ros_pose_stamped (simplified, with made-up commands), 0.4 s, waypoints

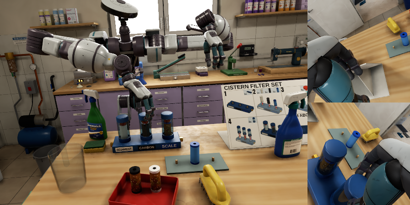R 667 115 162, -1 0 -100, 81 58 -1, 49, tips 21 23 153, 30 93 155, 5 91 155. L 507 474 351, 1 0 -100, -96 -26 0, 46, tips 21 -25 153, 30 -91 155, 5 -92 154. Base. Camera 1613 166 522, -95 0 -31, 2 100 -7
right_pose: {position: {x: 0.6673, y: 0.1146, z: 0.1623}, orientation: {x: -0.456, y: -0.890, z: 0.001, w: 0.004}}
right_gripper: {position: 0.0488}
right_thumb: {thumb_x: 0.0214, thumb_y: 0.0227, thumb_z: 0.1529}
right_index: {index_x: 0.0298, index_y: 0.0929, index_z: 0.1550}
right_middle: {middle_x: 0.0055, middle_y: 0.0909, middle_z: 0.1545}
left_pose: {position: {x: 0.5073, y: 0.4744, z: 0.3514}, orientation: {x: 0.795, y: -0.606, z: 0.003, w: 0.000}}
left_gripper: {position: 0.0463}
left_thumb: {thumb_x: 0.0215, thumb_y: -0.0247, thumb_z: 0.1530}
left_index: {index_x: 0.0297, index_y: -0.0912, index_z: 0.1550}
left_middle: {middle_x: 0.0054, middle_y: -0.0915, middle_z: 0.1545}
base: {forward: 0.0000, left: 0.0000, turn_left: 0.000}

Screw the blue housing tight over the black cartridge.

right_pose: {position: {x: 0.6644, y: 0.1161, z: 0.1612}, orientation: {x: -0.758, y: -0.652, z: 0.005, w: -0.001}}
right_gripper: {position: 0.0341}
right_thumb: {thumb_x: 0.0252, thumb_y: 0.0450, thumb_z: 0.1481}
right_index: {index_x: 0.0297, index_y: 0.0749, index_z: 0.1517}
right_middle: {middle_x: 0.0065, middle_y: 0.0814, middle_z: 0.1522}
left_pose: {position: {x: 0.5058, y: 0.4751, z: 0.3516}, orientation: {x: 0.795, y: -0.606, z: 0.004, w: 0.000}}
left_gripper: {position: 0.0464}
left_thumb: {thumb_x: 0.0214, thumb_y: -0.0242, thumb_z: 0.1530}
base: {forward: 0.0000, left: 0.0001, turn_left: 0.000}
